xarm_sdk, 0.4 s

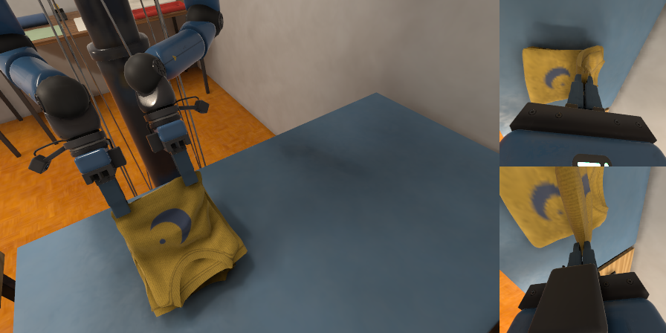R 423 -143 949, 52 1 -86, 85 2 52, 7. L 421 2 951, 52 1 -85, 85 2 52, 7. Base. Camera 833 -60 1362, -63 32 -70, 50 86 -5
right.set_servo_cartesian([423.0, -142.6, 949.2, 148.8, 0.0, 91.2])
right.set_gripper_position(64)
left.set_servo_cartesian([420.7, 1.8, 950.7, 148.7, 0.3, 91.4])
left.set_gripper_position(68)
base.move(0.0, 0.0, 0.0)

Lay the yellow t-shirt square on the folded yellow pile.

right.set_servo_cartesian([401.9, -142.9, 927.3, 145.1, -0.1, 91.7])
right.set_gripper_position(37)
left.set_servo_cartesian([399.1, 2.4, 928.6, 145.0, 0.1, 91.4])
left.set_gripper_position(44)
base.move(0.0, -0.1, 0.0)
